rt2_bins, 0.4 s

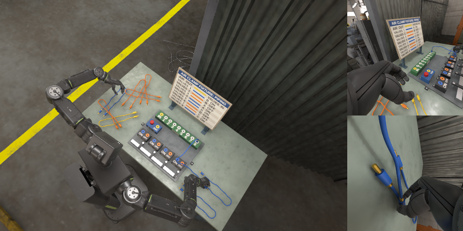R 523 -430 3, 0 -59 -81, 100 1 0, 6, tips 12 25 105, 13 51 106, 5 37 62, -8 34 55, -18 33 50. L 372 422 282, -15 -55 -82, -97 26 0, 24, tips 13 -21 104, 18 -58 105, 3 -58 105, -10 -58 102, -23 -60 92. Base. Camera 85 -353 1652, 32 28 -90, 79 -61 10

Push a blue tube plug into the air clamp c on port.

0 128 128 128 128 128 128 255 130 146 121 131 113 120 128 128 126 128 128 126 129 128 127 128 128 128 128 128 128 178 128 128 128 128 128 128 128 128 128 128 128 128 128 128 128 128 128 128
